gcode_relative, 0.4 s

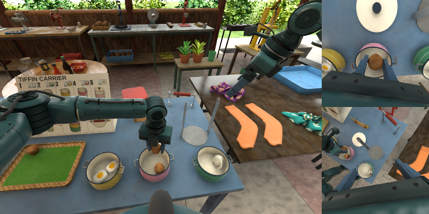R 508 -250 1150, 24 31 -92, 78 -63 -1, 110. L 425 19 910, -1 1 -100, -20 -98 -1, 40. Base. Head 0 40. Camera 114 0 1386, 77 0 -64, 0 -100 0

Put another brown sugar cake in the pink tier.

T2 G91 G1 X-0.6 Y0.2 Z-49.6 A0.1 B0.1 C0.0 S39.6
